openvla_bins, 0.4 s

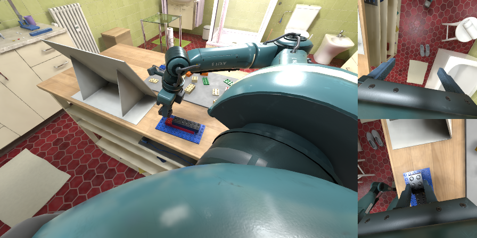R -46 -33 531, -19 58 79, 38 -70 61, 31. L -592 -8 197, 0 65 76, -46 67 -58, 110. Base. Head -48 49. Camera 462, 0 -65 -76

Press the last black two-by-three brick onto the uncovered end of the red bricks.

127 132 131 128 129 129 0 128 128 128 128 128 128 255 128 128 128 128 128
